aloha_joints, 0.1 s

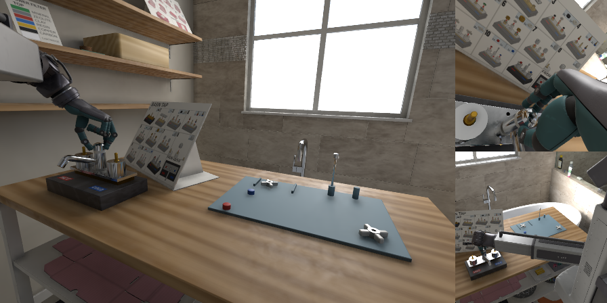R joints -55 89 181 -37 -82 80, 534 516 138, 0 0 -100, 93 -38 0, 26, tips 13 26 121, 25 67 124, 6 66 123, -7 29 64, -17 31 56. Torso joints 705. Base. Camera 201 -141 273, 83 52 -22, 54 -84 3
[-0.965, 1.560, 0.181, -0.638, -1.433, 1.401, 0.28, 0.013, 0.026, 0.121, 0.025, 0.067, 0.124, 0.006, 0.066, 0.123, -0.007, 0.029, 0.064, -0.017, 0.031, 0.056, 0.705, 0.000, 0.000, 0.000]

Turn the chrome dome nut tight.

[-0.919, 1.561, 0.138, -0.515, -1.153, 0.968, 0.44, 0.015, 0.018, 0.120, 0.024, 0.075, 0.123, 0.006, 0.076, 0.122, -0.008, 0.029, 0.067, -0.018, 0.031, 0.061, 0.705, 0.000, 0.000, 0.000]
